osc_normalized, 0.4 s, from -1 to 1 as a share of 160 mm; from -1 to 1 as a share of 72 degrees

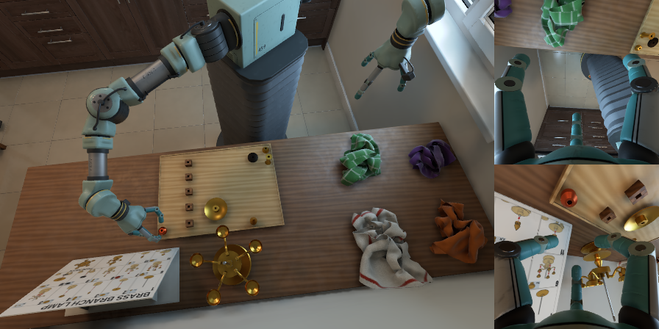R 302 -738 127, 48 16 -86, 38 85 37, 61, tips 0 -39 140, 33 19 140, -33 19 140. L 471 112 397, 0 0 -100, 0 -100 0, 142, tips 0 82 147, 71 -41 147, -71 -41 147. Base. Camera 623 -553 1010, -31 25 -92, 66 75 -2

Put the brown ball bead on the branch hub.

[-0.047, -0.057, -0.182, 0.020, -0.012, -0.026, 0.15, 0.000, 0.000, 0.000, 0.000, 0.000, 0.000, 0.000, 0.000, 0.000, 0.000, 0.002, -0.001, 0.000, 0.000, 0.000, -1.00, 0.000, 0.000, 0.000, 0.000, 0.000, 0.000, 0.000, 0.000, 0.000, 0.000, 0.000, 0.000]
